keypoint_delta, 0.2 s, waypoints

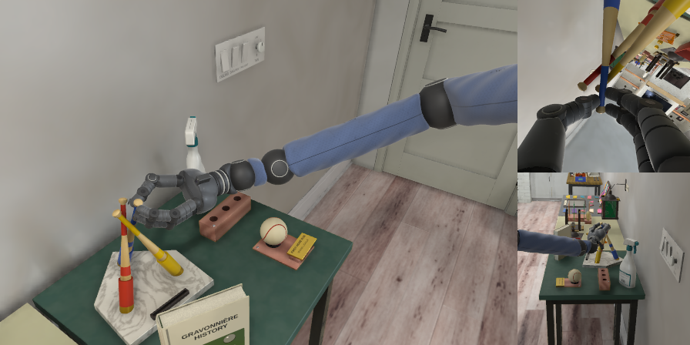R -236 518 631, -76 -13 -64, 54 43 -72, 6, tips 0 -17 176, 15 10 178, -15 12 178. Base. Camera 758, 1 56 83, 100 -1 0

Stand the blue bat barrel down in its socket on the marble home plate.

R496511502502503497496498505t500522490i500483491m500481491 B500500500
